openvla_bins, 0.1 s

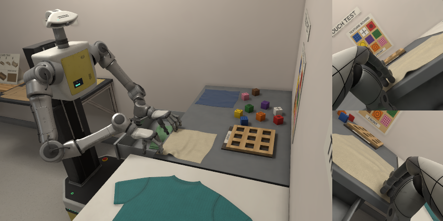R -43 195 1216, 45 85 29, 81 -25 -52, 72, tips 7 -26 126, 25 60 136, 7 64 136, -11 86 132. L 42 106 1372, 64 77 10, -63 44 63, 55, tips 9 10 133, 25 -61 136, 7 -62 136, -11 -86 132. Base. Camera 1528, -11 -88 -47

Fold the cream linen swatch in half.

125 128 129 123 134 118 171 128 128 128 128 128 128 128 128 128 128 128 128 124 127 129 128 128 128 132 128 128 128 128 128 128 128 128 128 128 128 128 128 128 128
